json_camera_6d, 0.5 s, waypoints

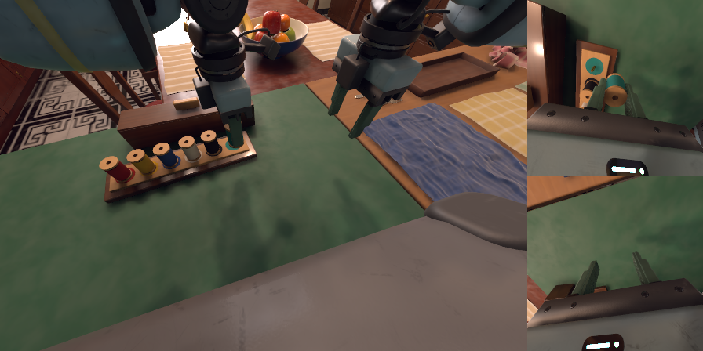R 159 -109 344, -1 54 84, 37 78 -50, 60. L -59 -86 357, 0 55 84, 38 77 -51, 31. Base. Camera 1137, 0 -54 -84
{"right": {"position": [0.159, -0.109, 0.344], "rotation": [0.928, -0.308, 0.210, 0.373, 0.782, -0.499], "gripper": 0.060}, "left": {"position": [-0.059, -0.086, 0.357], "rotation": [0.926, -0.316, 0.207, 0.378, 0.775, -0.507], "gripper": 0.031}, "base": [0.000, 0.000, 0.000]}

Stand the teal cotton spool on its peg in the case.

{"right": {"position": [0.159, -0.109, 0.344], "rotation": [0.928, -0.308, 0.210, 0.373, 0.782, -0.499], "gripper": 0.060}, "left": {"position": [-0.075, -0.112, 0.380], "rotation": [0.926, -0.318, 0.204, 0.378, 0.779, -0.501], "gripper": 0.001}, "base": [0.000, 0.000, 0.000]}
